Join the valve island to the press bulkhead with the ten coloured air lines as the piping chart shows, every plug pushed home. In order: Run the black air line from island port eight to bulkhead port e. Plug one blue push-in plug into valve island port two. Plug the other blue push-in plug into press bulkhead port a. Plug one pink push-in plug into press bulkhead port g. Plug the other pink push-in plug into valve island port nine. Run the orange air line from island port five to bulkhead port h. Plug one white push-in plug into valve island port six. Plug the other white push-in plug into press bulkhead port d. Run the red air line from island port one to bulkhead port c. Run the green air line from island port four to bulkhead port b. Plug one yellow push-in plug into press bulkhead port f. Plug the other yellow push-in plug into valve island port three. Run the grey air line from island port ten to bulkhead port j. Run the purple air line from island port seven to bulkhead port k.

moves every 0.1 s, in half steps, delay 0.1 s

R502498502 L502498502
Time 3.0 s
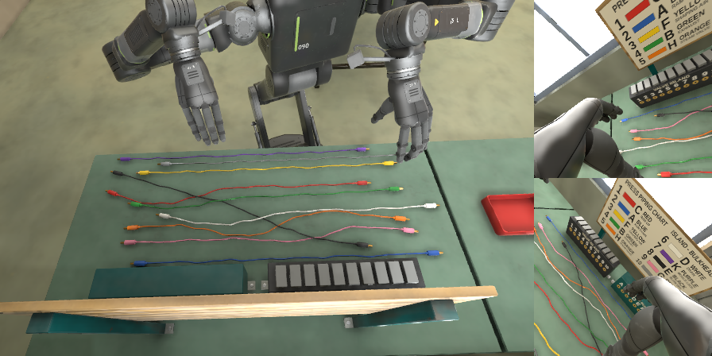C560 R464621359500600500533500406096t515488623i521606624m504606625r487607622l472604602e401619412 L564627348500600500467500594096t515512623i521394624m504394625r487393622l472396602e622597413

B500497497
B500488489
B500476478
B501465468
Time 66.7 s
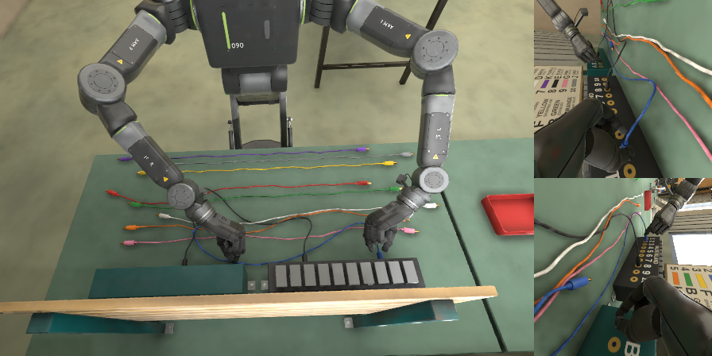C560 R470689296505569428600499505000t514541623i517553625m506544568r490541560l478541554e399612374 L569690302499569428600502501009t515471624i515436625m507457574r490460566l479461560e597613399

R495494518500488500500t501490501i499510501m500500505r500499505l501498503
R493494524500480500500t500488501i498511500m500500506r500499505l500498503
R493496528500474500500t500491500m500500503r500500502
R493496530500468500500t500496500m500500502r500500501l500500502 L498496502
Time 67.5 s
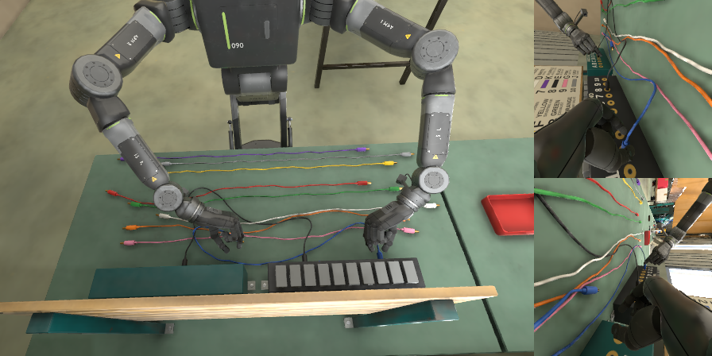C560 R469689304528569433593499537010t515529624i515564626m506544575r490540566l479539559e398606374 L569689302499569428600502501009t515471624i515436625m507457574r490460566l479461560e597613399

R491502522502464500500t500501500e504524498
R491502522500464500500e506524498
R491502522500464500500e508526498
R491504522500464500500e512532496
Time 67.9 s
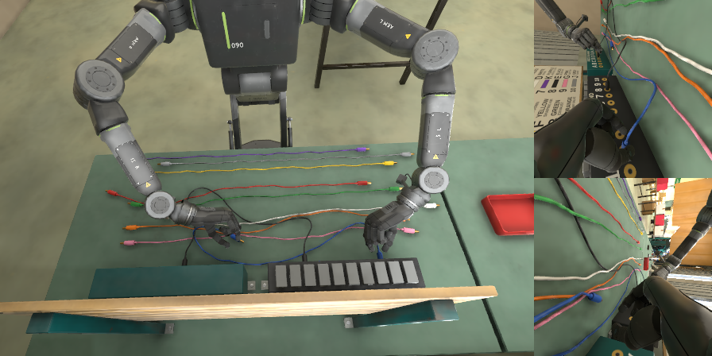C560 R468690309546569444578499563009t515530624i515564626m506544575r490540566l479539559e398611374 L569689302499569428600502501009t515471624i515436625m507457574r490460566l479461560e597613399

R491506518500464500500e522536495
R493512516500464500500e532542493
R496518514502468500500e540546493
R496522512502470500500e550546494
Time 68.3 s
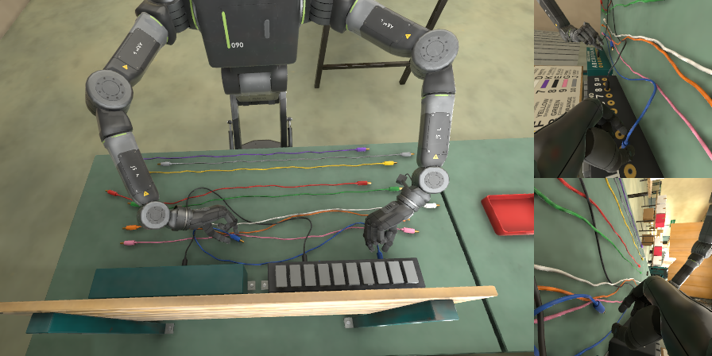C560 R467692313559569458559499581009t515530624i515564626m506544575r490540566l479539559e404619373 L569689302499569428600502501009t515471624i515436625m507457574r490460566l479461560e597613399

R496516508500478500500
R498510506498484500500
R498506504500490500500
hold
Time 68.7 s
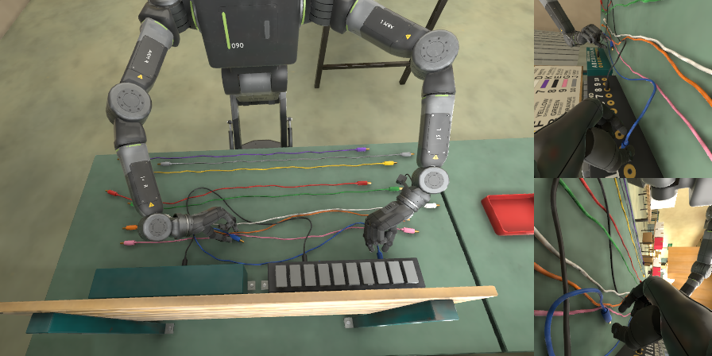C560 R467695315564569468546499589009t515530624i515564626m506544575r490540566l479539559e411625373 L569690302499569428600502501009t515471624i515436625m507457574r490460566l479461560e597612399

hold
hold
R500506500506504496500t500499500i499501500
R500512500512506492500
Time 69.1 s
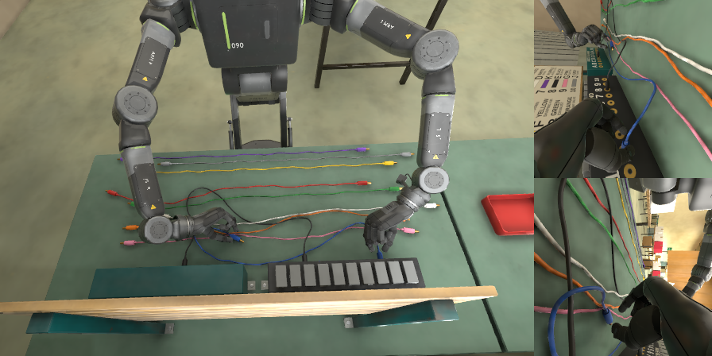C560 R467696315565570469545498589009t515530624i515564626m506544575r490540566l479539559e412625373 L569689302499569428600502501009t515471624i515436625m507457574r490460566l479461560e597612399

R502514502512504492500i500501500
R500508502506502494500i500501500
hold
hold
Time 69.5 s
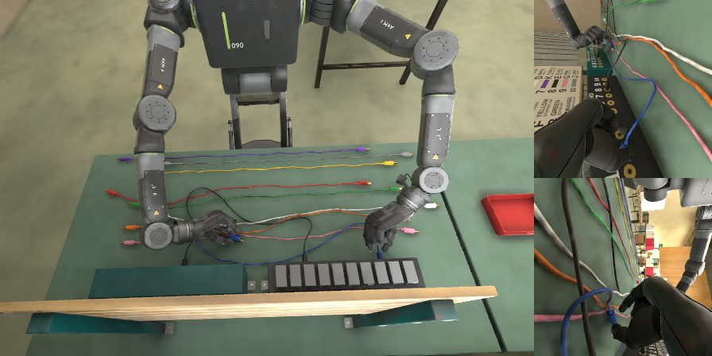C560 R467699315567569472547489587010t515529624i515565626m506544575r490540566l479539559e422635374 L569690302499569428600502501009t515471624i515436625m507457574r490460566l479461560e597612399

hold
hold
hold
hold
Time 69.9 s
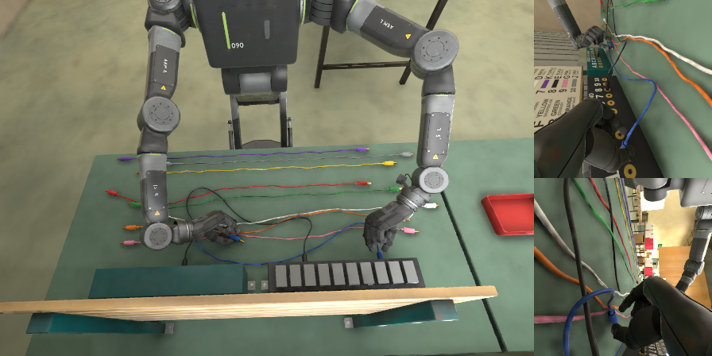C560 R467699315567569472548489587010t515529624i515565626m506544575r490540566l479539559e423636374 L569689302499569428600502501009t515471624i515436625m507457574r490460566l479461560e597612399

R500500504502510500500
R502502506504520498500
R500502508504524498500
R500504508502516498500
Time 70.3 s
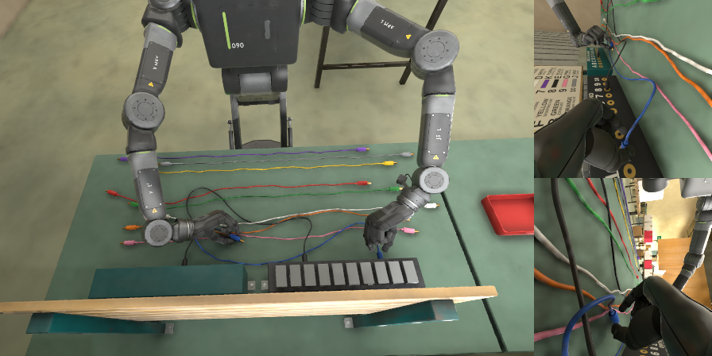C560 R468700315564569466557487581010t515529624i515565626m506544575r490540566l479539559e411630374 L569689302499569428600502501009t515471624i515436625m507457574r490460566l479461560e597612399

R498504506
hold
R500500502
R500498502
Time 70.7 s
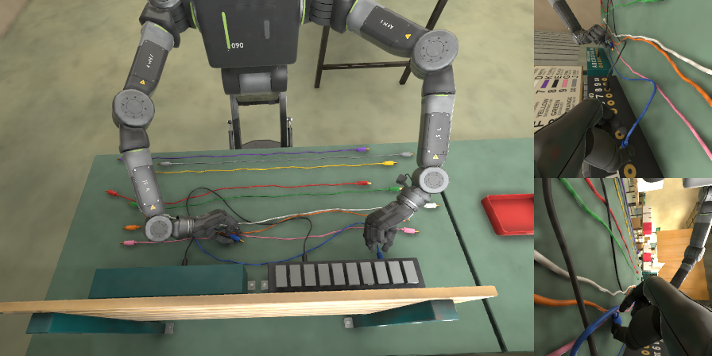C560 R468701315563569464559487580010t515529624i515565626m506544575r490540566l479539559e409630374 L569689302499569428600502501009t515471624i515436625m507457574r490460566l479461560e597612399

Rt500503500i500497500
Rt500505500i500495500
R498500502i500495500
Rt500504500i500494500
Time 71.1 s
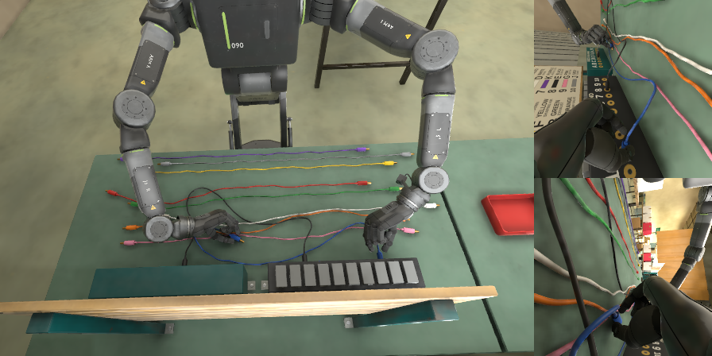C560 R468701315563569464559487580005t515533624i515561626m506544575r490540566l479539559e409630374 L569689302499569428600502501009t515471624i515436625m507457574r490460566l479461560e597612399

Rt500504500i501494500
Rt500501500i500498500
Rt501507498i501492497m500500499r500500499l500501499
Rt501512497i502487496m500500497r500500497l501500497
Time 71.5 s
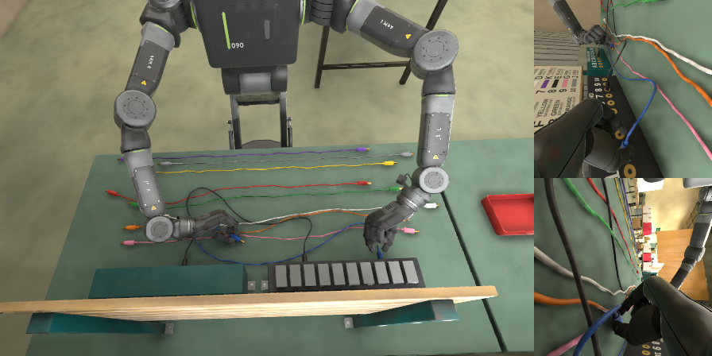C560 R468701315563569465559487580002t514534625i516558626m506544574r490540566l478539559e409630374 L569689302499569428600502501009t515471624i515436625m507457574r490460566l479461560e597612399

Ri502486496l501501497
Ri502487496m500500497r500500497
Rt502512496m500500497r500500497l501501498
Rm500500497l500500498
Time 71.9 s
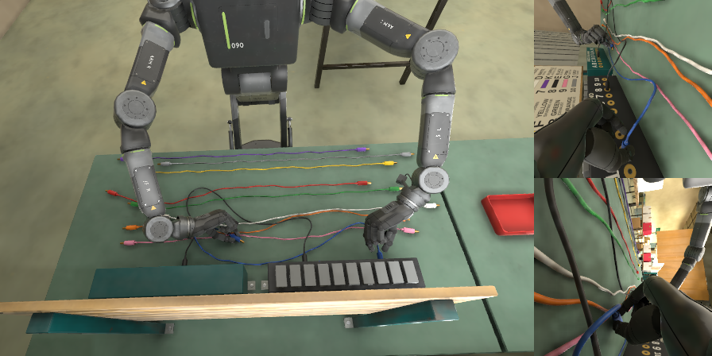C560 R468701315563569465559487580001t514535625i516557626m506544571r490540563l479540556e409630374 L569689302499569428600502501009t515471624i515436625m507457574r490460566l479461560e597612399

Rm500500497r500500497l500500498
hold
Rm500500497r500501497l500501498
hold
hold
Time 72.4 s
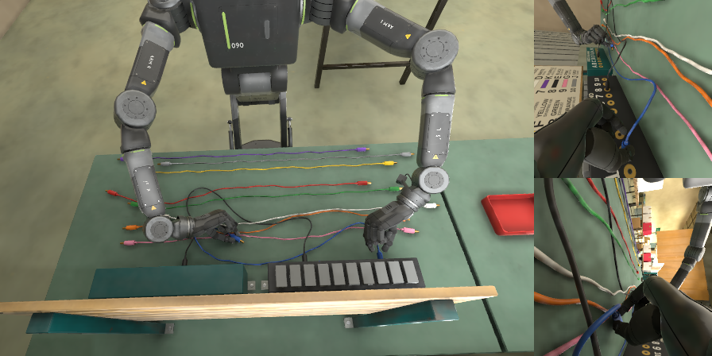C560 R468701315563569465559487580001t514535624i516557626m506544567r490541558l478541553e409630374 L569689302499569428600502501009t515471624i515436625m507457574r490460566l479461560e597613399

R500496502m500500497r500501498l500501498
R500492500
R502490496498506502500
R506488492496512504500m500501498r500501499
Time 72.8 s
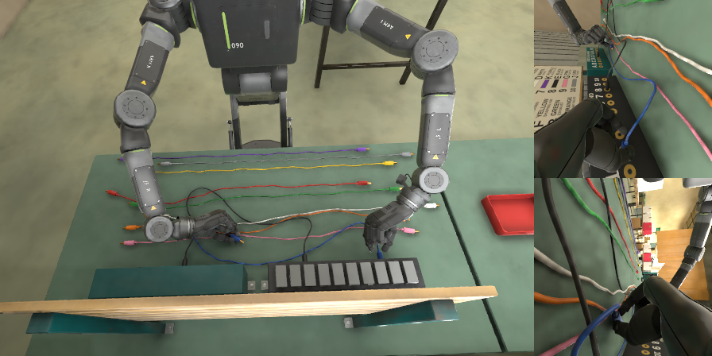C560 R468700314563569464559487579001t515535625i516557626m506544564r490541557l478541551e409630374 L569690302499569428600502501009t515471624i515436625m507457574r490460566l479461560e597613399

R508490490496520506500
R510494490494526506500
R512496490492528508500
R510498490492528508500
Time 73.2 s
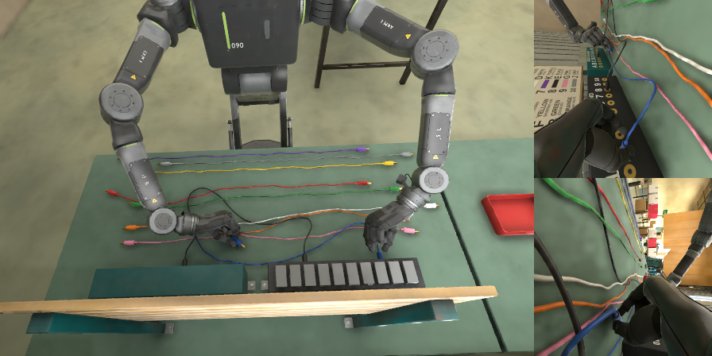C560 R470699311552570451573494568002t515535625i516557626m506545563r490542556l478542551e402623375 L569689302499569428600502501009t515471624i515436625m507457574r490460566l479461560e597612399

R506500492494524506500
R504504496496516502500
R502504498498508502500
R500504502
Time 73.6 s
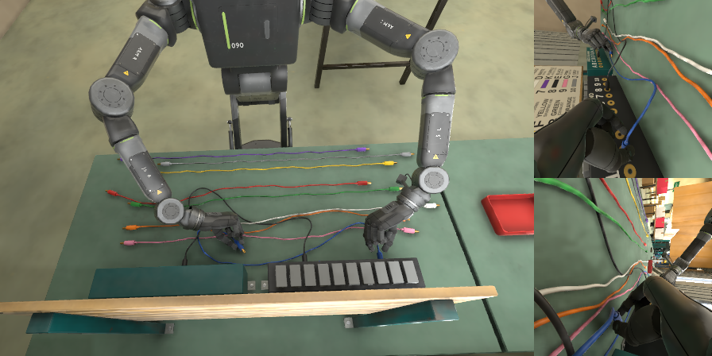C560 R471700309543570443581498559002t515535625i516557626m506545563r490542556l478542551e399622375 L569689302499569428600502501009t515471624i515436625m507457574r490460566l479461560e597612399

R500502502
hold
hold
R498498502
hold
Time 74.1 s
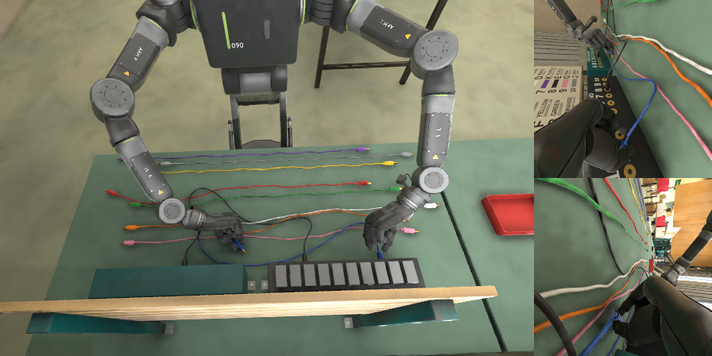C560 R471701309543570443581498558002t515535625i516557626m506545563r490542556l478542551e399622375 L569689302499569428600502501009t515471624i515436625m507457574r490460566l479461560e597612399

Rt500506498i501494498
Rt500499500i500499500
Ri500501500
Rt500499500i500502500
Rt501498500i500502500
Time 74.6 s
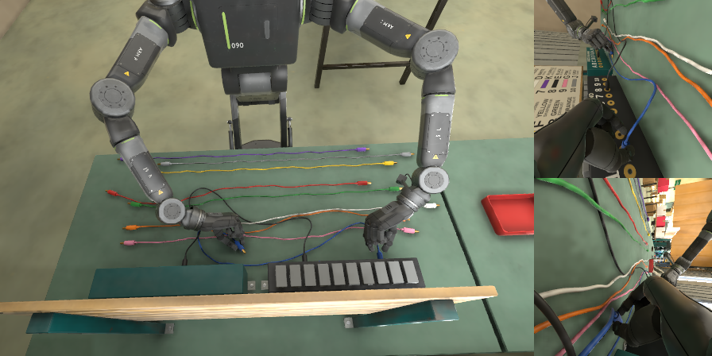C560 R471701309543570443581498558004t514533625i516558626m506545563r490542556l478542551e399622375 L569689302499569428600502501009t515471624i515436625m507457574r490460566l479461560e597612399

Rt500498500i499503500
Rt500494499i499508499m500499504r500500503l500499503
Rt500495500i499506499r500499504
Rt501498500m500499507r500497505l501498506
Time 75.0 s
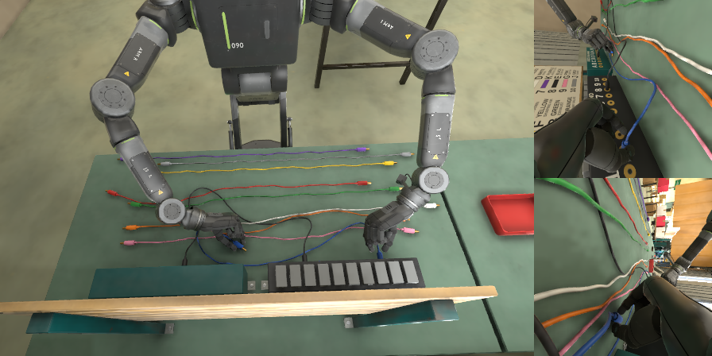C560 R471701309543570443581498558008t515530625i515562626m506545563r490542557l478541551e399622375 L569689302499569428600502501009t515471624i515436625m507457574r490460566l479461560e597612399

Ri500501500m500500504r500499505
Rt500501500m500500502r500499504l500500503
Rt500501500i500499500m500500502r500501503l500500502
R498496502m500500502r500500502l500500502
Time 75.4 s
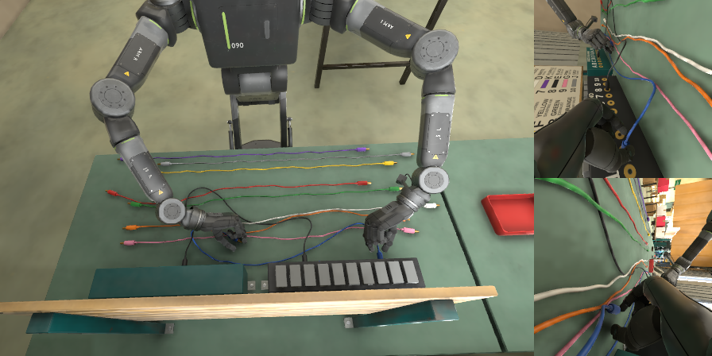C560 R471701309543570443581498558012t515528625i515566626m506544569r490540563l479539557e400622375 L569689302499569428600502501009t515471624i515436625m507457574r490460566l479461560e597612399

R498494502m500500502r500500502
R498488502m500500502
R498478502500496500500m500500502
R496474504500492500500t500503499i500497499m500500503
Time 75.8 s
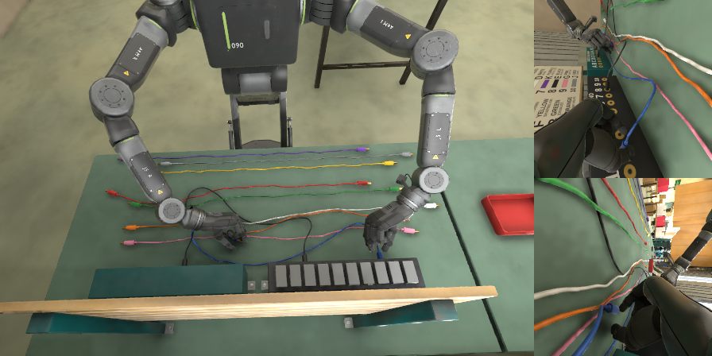C560 R471700309543570443581498558011t515528625i515566626m506544571r490540566l478539559e399621375 L569689302499569428600502501009t515471624i515436625m507457574r490460566l479461560e597612399

R494476504500490500500t500507498i501493498m500500501r500500499l501500499
R494484504500490498500t500503499i500497499m500500501r499500500l501500500
Rt500505499i500496499m500500499r500500499l500500499
Rt501506499i501494499m500500497r500500497l500500497
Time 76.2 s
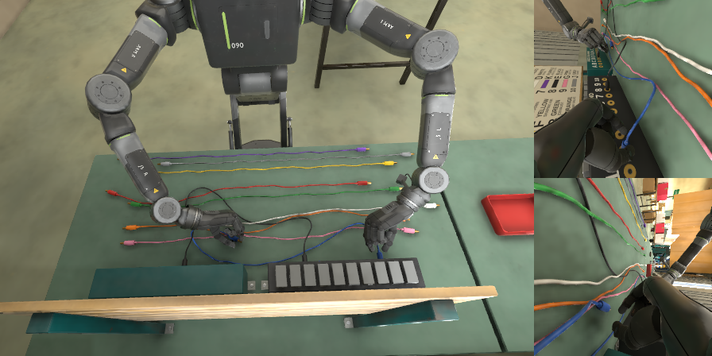C560 R471696310546570445577498563004t515533623i516561624m507544573r490540565l479539559e399619375 L569689302499569428600502501009t515471624i515436625m507457574r490460566l479461560e597612399

hold
Rt499495502i499505502m500500502r500500502l500500502
R498498504500498500500t499492502m500500502r500500502l500500502
R490500510502486498500m500500502r500500502
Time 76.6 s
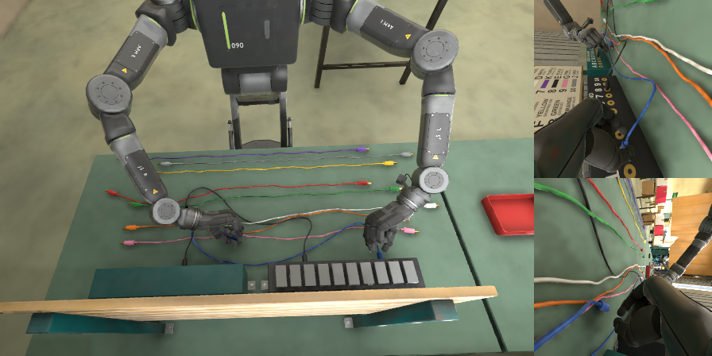C560 R471696310547570446577498564002t515535624i516559625m507543572r490540564l479539558e399619375 L569689302499569428600502501009t515471624i515436625m507457574r490460566l479461560e597612399

R479502517506472494500m500500501r500500501l500500501
R473504519508464492500
R475506519508464492500
R486512514504476494500
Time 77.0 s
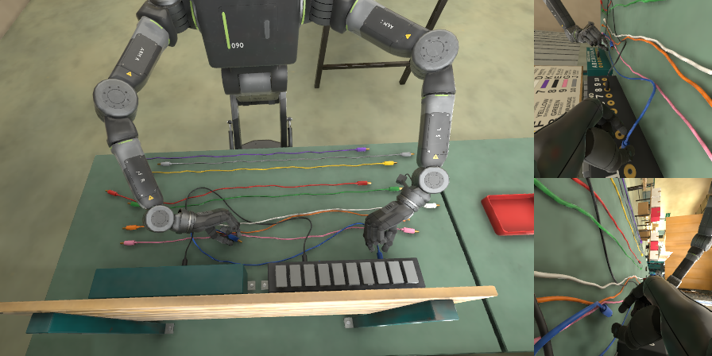C560 R468696313557570457565493576009t515530624i515563626m507544574r490540566l478539559e403623374 L569689302499569428600502501009t515471624i515436625m507457574r490460566l479461560e597612399

R496518508
R500518502
R498512500t500504500i500496500
Rt500506500i501494500
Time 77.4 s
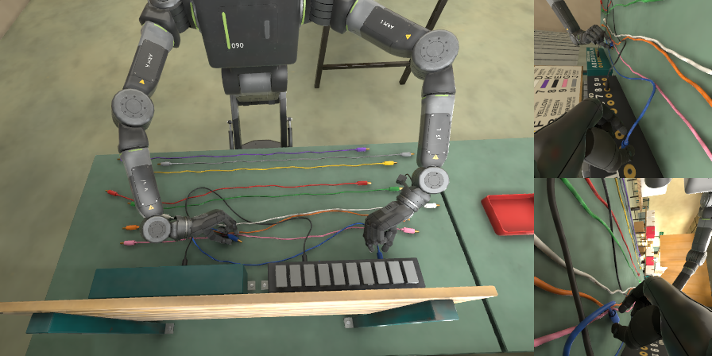C560 R466700314563569465556490582009t515530624i515563626m507544574r490540566l478539559e410630374 L569689302499569428600502501009t515471624i515436625m507457574r490460566l479461560e597612399

R496502500i501493500
Rt500505500i501493500
Rt501502499i501495498
Rt501505498i501492497m500500498r500501498l501500498
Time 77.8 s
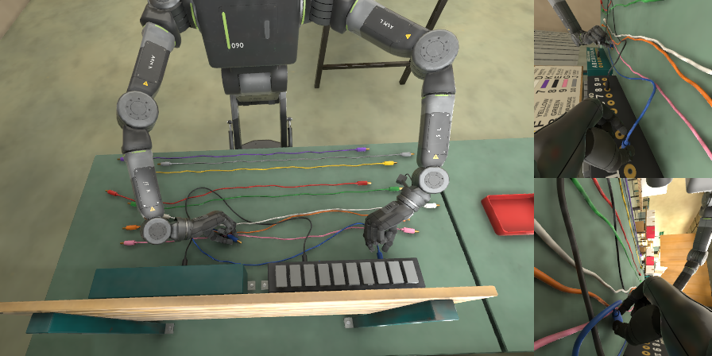C560 R466701314563569465557490582002t515534625i516559627m507544574r490540566l478539559e411631374 L569689302499569428600502501009t515471624i515436625m507457574r490460566l479461560e597612399

Rt501506498m500500497r500500497
Ri501494498m500500497l501500497
Rm500500497r500500497
Rm500500497r500500497l500500498
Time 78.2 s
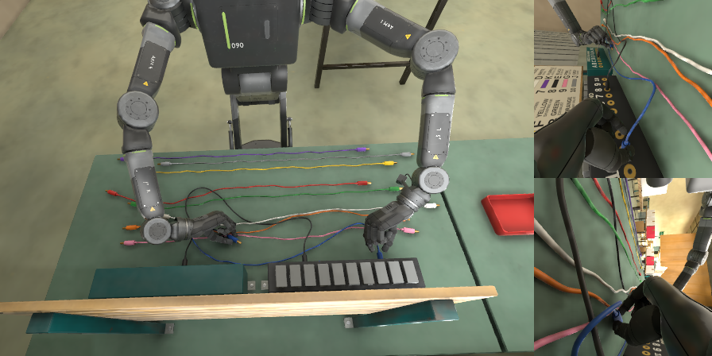C560 R466701314563569465557490582002t515534624i516558626m507544571r490540563l479539557e411631374 L569689302499569428600502501009t515471624i515436625m507457574r490460566l479461560e597613399

hold
Rm500500497r500501498l500501498
R498498500
R496498498496502502500
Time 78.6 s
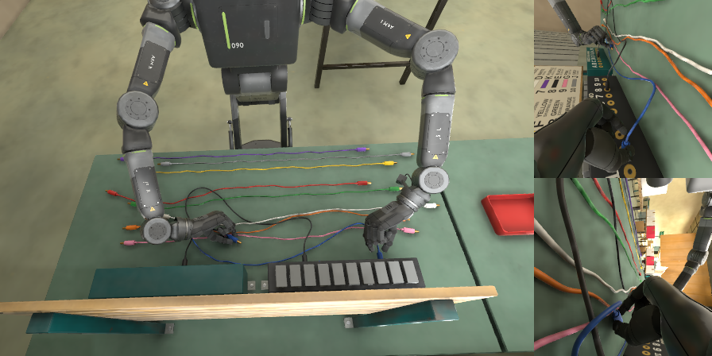C560 R466701314563569465557490582002t515534624i516558626m507544568r490540561l479540555e411631374 L569689302499569428600502501009t515471624i515436625m507457574r490460566l479461560e597613399

R494498494494506504500r499501499
R492496492494508506500
R492496490494506506500
R492498490494506506500
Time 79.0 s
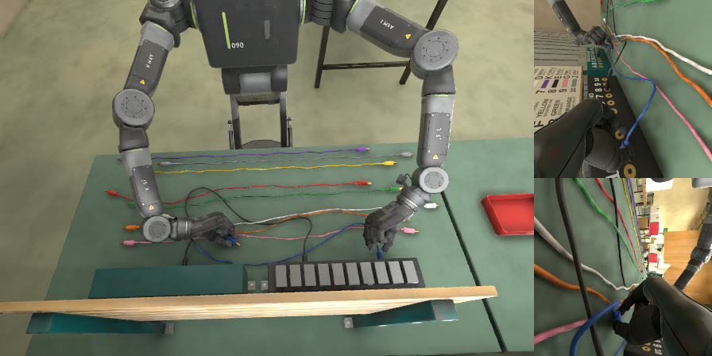C560 R465701312559570460560495580002t515535624i516558626m507544567r490541559l479540554e408629374 L569689302499569428600502501009t515471624i515436625m507457574r490460566l479461560e597612399

R494498492494506504500
hold
hold
hold
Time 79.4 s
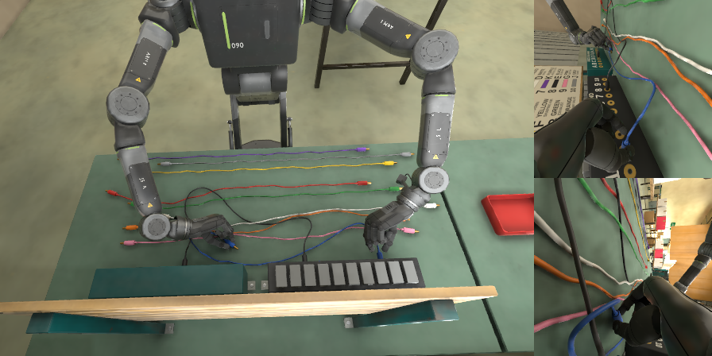C560 R464701310557570456563499578002t515535624i516558626m507544567r490541559l479540554e406627374 L569689302499569428600502501009t515471624i515436625m507457574r490460566l479461560e597612399

R498498502500498500500t501504499i501495499
R498498502500496500500t500501500i500498500
R498500502t500499500i500501500
R498502502t500499500
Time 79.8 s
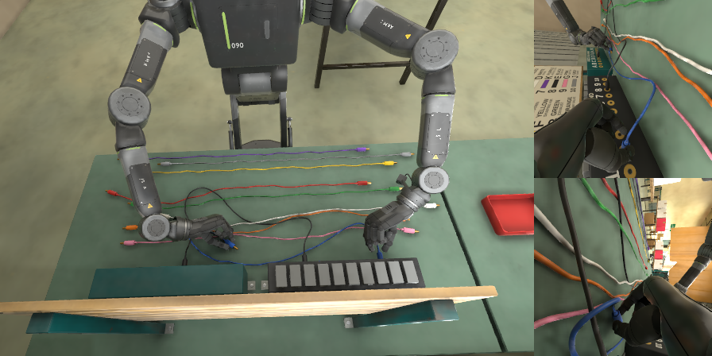C560 R464701310557570457561499579003t515534625i516559626m507544567r490541559l479540554e407628374 L569689302499569428600502501009t515471624i515436625m507457574r490460566l479461560e597612399

Rt500498500i500502500
Rt500498500i500502500
Rt500496500i499504500
Rt500497500i499505500
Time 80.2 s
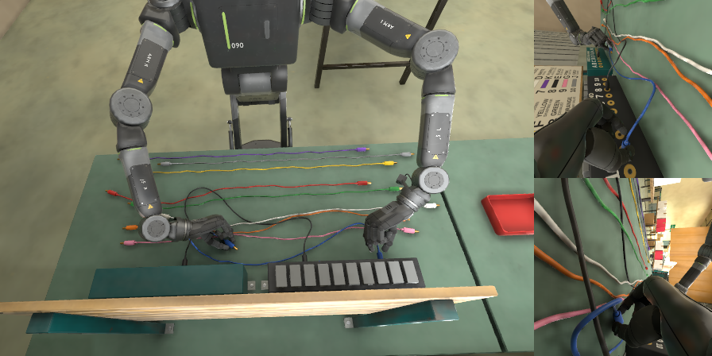C560 R464701310557570457561499579006t515532625i516561626m507544567r490541559l479540554e408628374 L569689302499569428600502501009t515471624i515436625m507457574r490460566l479461560e597612399

Rt500499500i499504500
Ri500501500
R498496502500498500500i500501500m500500502r500500502l500500502
R494492504500494500500t501500500i500500499r500500503l500499503
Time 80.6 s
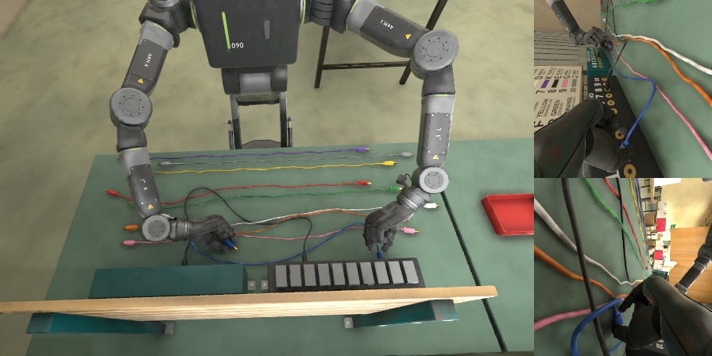C560 R464701310557570457561499579010t514530625i515565626m507544567r490541559l479540554e408628374 L569689302499569428600502501009t515471624i515436625m507457574r490460566l479461560e597612399

R494494504500492500500r500500503l500499504
R494496506m499500502r500500502l501499503
R496500506r500500502l500500502
R494500504m500500502r500500502
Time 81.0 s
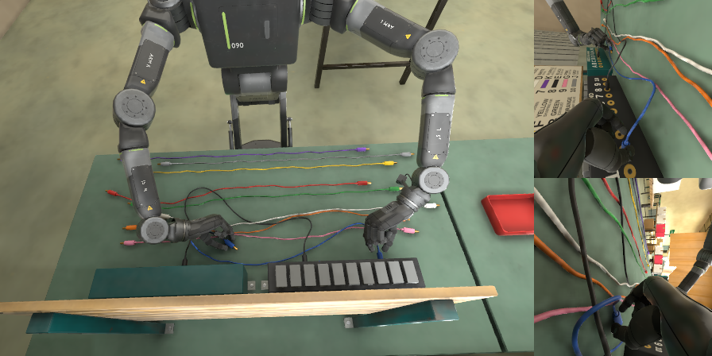C560 R463701311559570459558499582010t515530625i515565625m506544569r490541563l479539558e409629374 L569689302499569428600502501009t515471624i515436625m507457574r490460566l479461560e597612399

R498502504t500506500i500496501m500500505r500499503l500500501
R498502502
R500502502i501495500
Rt501506500i501492500
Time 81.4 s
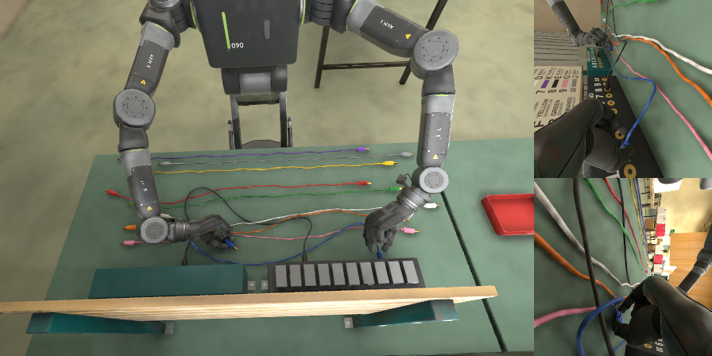C560 R463701310559570459558499581004t514534625i515562626m506544574r490540566l478539559e409629374 L569689302499569428600502501009t515471624i515436625m507457574r490460566l479461560e597612399

Rt500504500
R498500502t501505498i501494498m500500499
Rt502512495i502489495m500500497r500500497l501500498
Rt502518493i503483492
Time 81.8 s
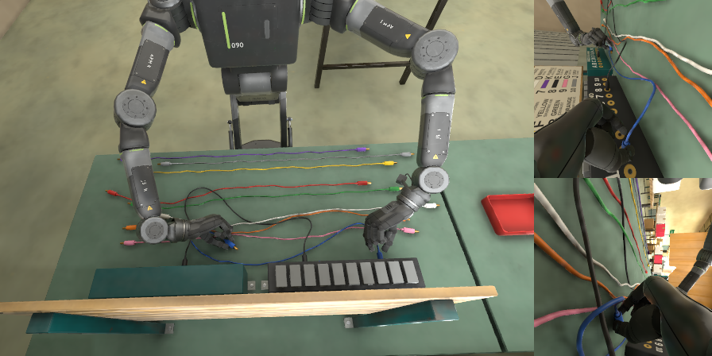C560 R463701311559570459558499582002t514535625i515560627m506544574r490540566l478539559e410630374 L569689302499569428600502501009t515471624i515436625m507457574r490460566l479461560e597613399

Ri503482493m500500497r500500497l501501497
Rt502519493i504480492m500500497r500500497
R498494504t503522491i504477490m500500497r500500497l501500498
R498488502500502500500t503523491m500500497r500500497l500500498
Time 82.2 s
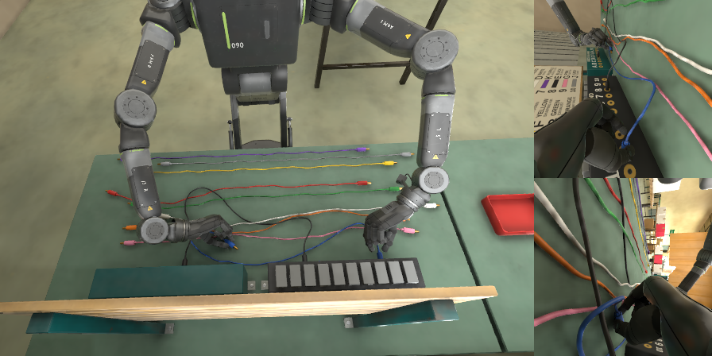C560 R463701310559570459558499581000t515536624i517559626m506544570r490540562l479540556e410630374 L569689302499569428600502501009t515471624i515436625m507457574r490460566l479461560e597613399

R498480502500504500500i502476489m500500497r500500497l500500498
R500470502500506500500t505522491i499476489m500500497l500500498
R502452500498512500500t507515495i498482493m500500497r500501497l500501498
R502444502500518500500t509509497i500489496m500500497l500501498
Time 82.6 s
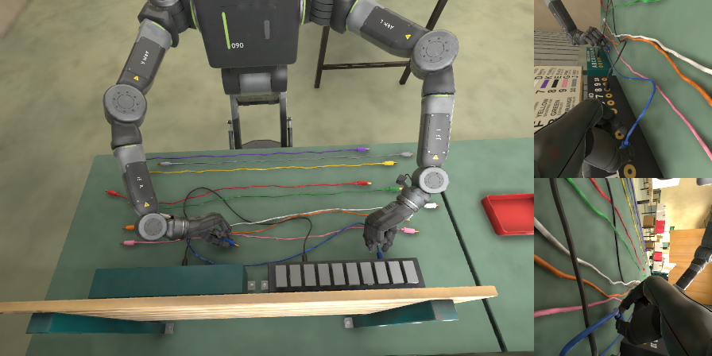C560 R464697310557570457561499579000t511538624i517559626m506544566r490540559l479540554e406626374 L569690302499569428600502501009t515471624i515436625m507457574r490460566l479461560e597612399

R502438502500526500500t508510497m500500497r500501498l500501498e448436510
R504442502500532500500m500501498r500501499e452438512
R506452500500536498500t500512496r500501499l500501499
R510468502500536498500
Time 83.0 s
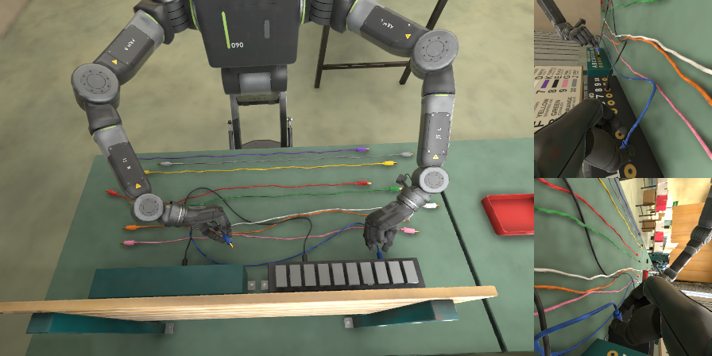C560 R464685310547570446576499566001t518536624i516559625m506545563r490541557l478541551e395613376 L569689302499569428600502501009t515471624i515436625m507457574r490460566l479461560e597612399

R512480500500536498500
R512490500500536500500r499501499
R512496496498536500500
R514496492498536500500
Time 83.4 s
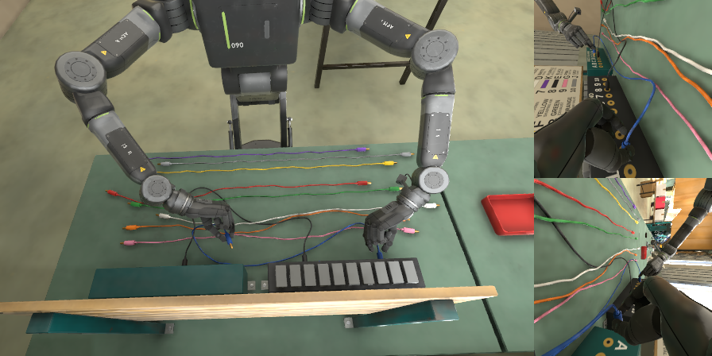C560 R466682308530570435591499541001t517536624i516559625m506545563r490542556l478542551e388607379 L569689302499569428600502501009t515471624i515436625m507457574r490460566l479461560e597612399

R515498482500538500500
R513500476500536500500
R513506472500532500500t500512496i502488496
R511512472498528500500t500511496i502489496r500501500
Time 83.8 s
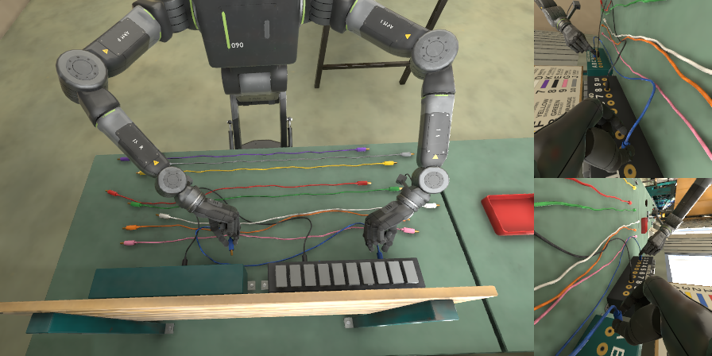C560 R469682304514570430598499519001t516536624i516559625m506545563r490543556l478542551e391605378 L569689302499569428600502501009t515471624i515436625m507457574r490460566l479461560e597612399

R507516478498520500500
R503518484498514500500
R500514490500508498500
R500510496
